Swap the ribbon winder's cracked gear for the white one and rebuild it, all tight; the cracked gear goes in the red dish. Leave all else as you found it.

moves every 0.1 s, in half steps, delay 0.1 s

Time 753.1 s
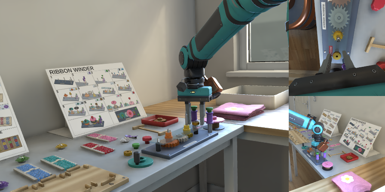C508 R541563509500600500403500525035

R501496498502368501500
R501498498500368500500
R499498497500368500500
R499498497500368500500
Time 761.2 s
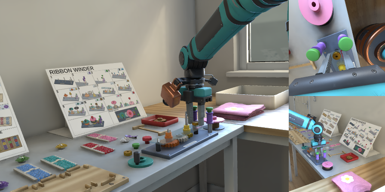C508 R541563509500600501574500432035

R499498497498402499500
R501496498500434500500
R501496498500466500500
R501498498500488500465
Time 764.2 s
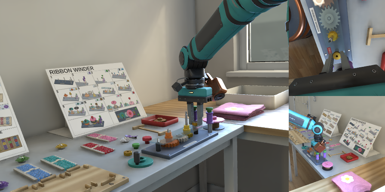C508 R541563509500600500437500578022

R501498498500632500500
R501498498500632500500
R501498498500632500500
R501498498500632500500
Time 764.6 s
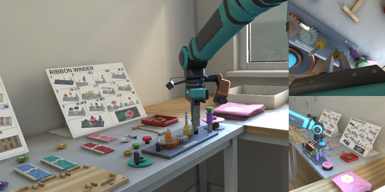C508 R541563509500600500514500599022

R501498498500630500500
R501498498500612500500
R501498498500586500500
R501498498500552500500
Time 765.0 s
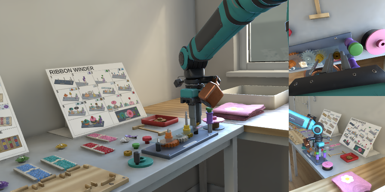C508 R541563509500600500575500566022

R501498498500526500513
hold
hold
hold
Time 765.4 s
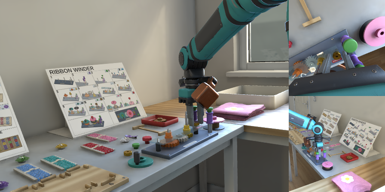C508 R541563509500600500582500557035

hold
R499496497500470500500
R499498497500428500500
R499498497500390500500
R501498498500374500500
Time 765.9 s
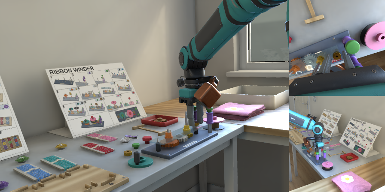C508 R541563509500600500565500576035

R501496498500368500500
R501496498500368500500
R499498497500368500500
R499498497500368500500
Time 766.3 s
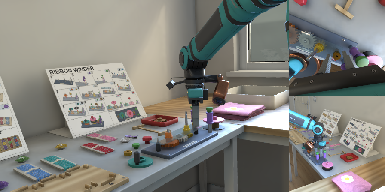C508 R541563509500600500490500599035

R499498497502368501500
R501496496502370501500
R501496496502370501500
R501496498500368500500
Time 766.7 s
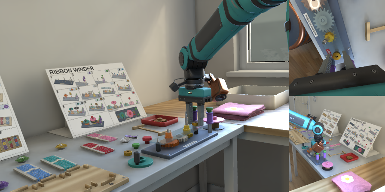C508 R541563509500600500421500561035

R501498498500368500500
R501498498500368500500
R501498498502370501500
R499496497502370501500
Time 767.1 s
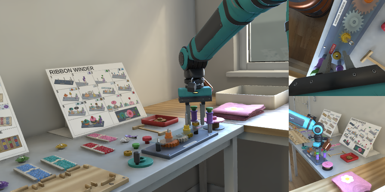C508 R541563509500600500400500494035

R499496497500368500500
R501496498500368500500
R501498498500368500500
R501498498500370500500
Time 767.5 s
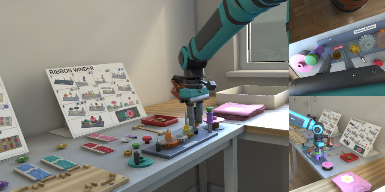C508 R541563509500600500444500417035

R499498496500368500500
R501498498500368500500
R501498498500368500500
R501496498500370500500
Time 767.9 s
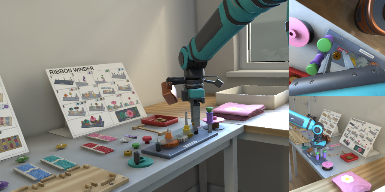C508 R541563509500600500512500401035

R501496498500370500500
R501496498500368500500
R501498498498376499500
R499498497498402499500
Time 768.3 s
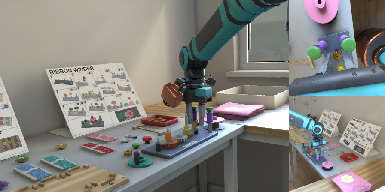C508 R541563509500600501586500449035

R499498497500434500500
R499498497500466500500
R501496498500488500465
hold
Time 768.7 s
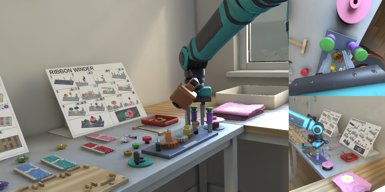C508 R541563509500600500599500485035

hold
hold
hold
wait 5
R501496496500544500500
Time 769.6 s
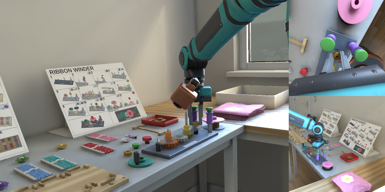C508 R541563509500600500599500485022

R501496498500590500500
R501496498500626500500
R501496498500634500500
R501496498502634501500
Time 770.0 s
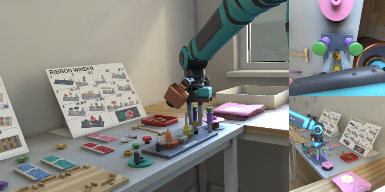C508 R541563509500600500583500445022

R501496498503632499500
R501496498501632498500
R501496498500634500500
R501496498500634500500
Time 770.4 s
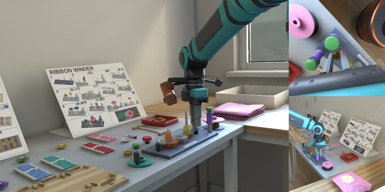C508 R541563509500600500506500400022

R501496498500634500500
R501496498501634498500
R501496498501634498500
R501496498501634498500
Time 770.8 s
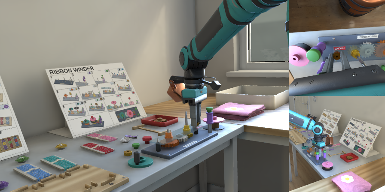C508 R541563509500600500430500428022

R501496498500634500500
R501496498500632500500
R501496498501632498500
R501496498501634498500
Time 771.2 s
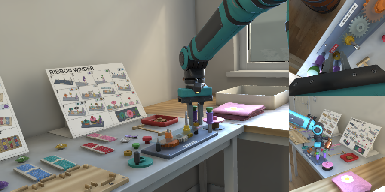C508 R541563509500600500400500503022

R501496498500634500500
R503496499500626500500
R503496499500594500500
R503496499500566500500
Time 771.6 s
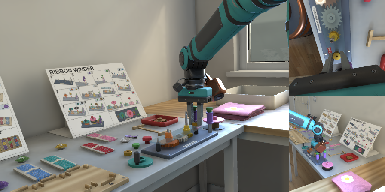C508 R541563509500600500426500568022

R503496499501558498500
R503496499501566498500
R503496499501564498500
R503496499500554500500
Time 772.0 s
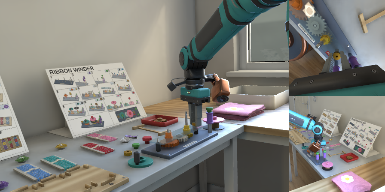C508 R541563509500600500466500594022

R503496499500538500500
R501496498500526500500
hold
R501496498501508498500
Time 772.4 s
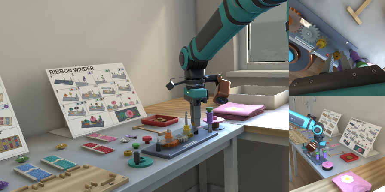C508 R541564509500600500487500599022

hold
hold
R503496499500502500500
hold
hold
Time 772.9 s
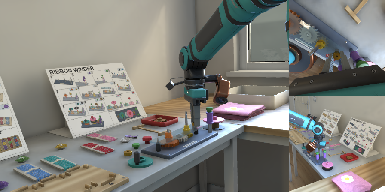C508 R541563509500600500489500599022

R501496498500510500500
R501496498500520500500
R501496498500528500500
R501496498500530500500
R501496498500522500500
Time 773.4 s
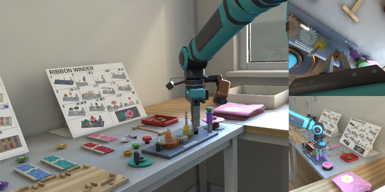C508 R541564509500600500499500600022

hold
hold
hold
R501496498500504500513
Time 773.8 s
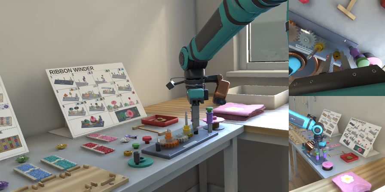C508 R541564509500600500506500600022

hold
hold
hold
R501490498
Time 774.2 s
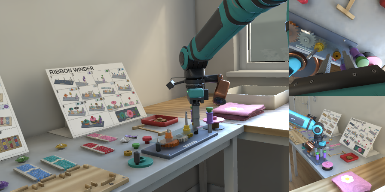C508 R541563509500600500507500600035

R501476498
R501450498
R499420496500498500500
R490402491500490500500
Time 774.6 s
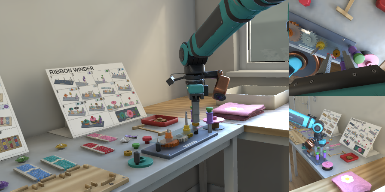C508 R541556509500600500507500600035

R476404482500474500500
R453434469500450500500
R430474451500424500500
R410510440500404500500
